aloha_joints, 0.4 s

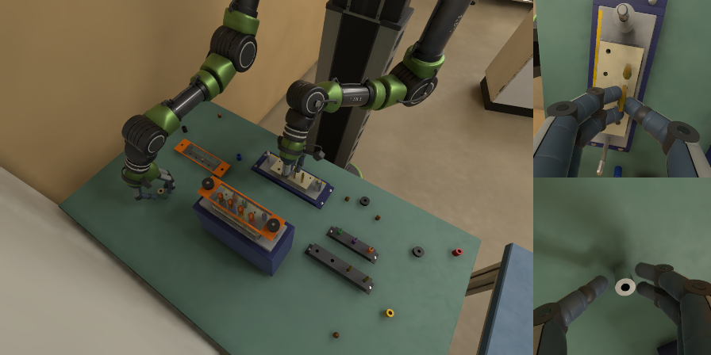R joints 1 28 62 -12 -59 -157, 678 -249 35, -10 4 -99, -93 35 11, 28, tips 0 -23 145, 12 22 146, -12 22 146. L joints -33 -7 115 -22 -80 -146, 413 55 77, -8 4 -100, 100 6 -7, 0, tips 0 9 145, 12 -9 147, -12 -5 145. Torso joints 731. Base. Camera 825 255 763, -43 -31 -85, -56 83 -2
[-0.571, -0.122, 2.006, -0.389, -1.388, -2.551, 0.00, 0.000, 0.009, 0.145, 0.012, -0.009, 0.147, -0.012, -0.005, 0.145, 0.021, 0.492, 1.090, -0.218, -1.028, -2.741, 0.22, 0.000, -0.023, 0.145, 0.012, 0.022, 0.146, -0.012, 0.022, 0.146, 0.731, 0.000, 0.000, 0.000]

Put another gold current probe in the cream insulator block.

[-0.569, -0.124, 1.995, -0.389, -1.375, -2.547, 0.00, 0.000, 0.005, 0.144, 0.012, -0.001, 0.143, -0.012, -0.004, 0.145, 0.021, 0.492, 1.090, -0.218, -1.028, -2.742, 0.22, 0.000, -0.023, 0.145, 0.012, 0.022, 0.146, -0.012, 0.022, 0.146, 0.731, 0.000, 0.000, 0.000]
